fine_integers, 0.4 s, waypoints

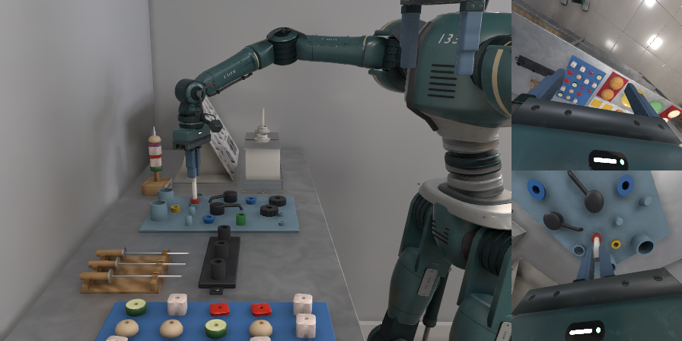R 570 -332 975, -1 -1 -100, 66 75 -1, 11. L 351 348 1294, 0 0 -100, 0 100 0, 110. Base. Camera 763 942 1341, -26 -93 -27, -96 27 0
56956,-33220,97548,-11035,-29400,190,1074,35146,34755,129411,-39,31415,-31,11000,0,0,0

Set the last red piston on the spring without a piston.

47648,-39105,107943,-11015,-29356,101,790,35124,34763,129419,-39,31412,-33,11000,10,7,1
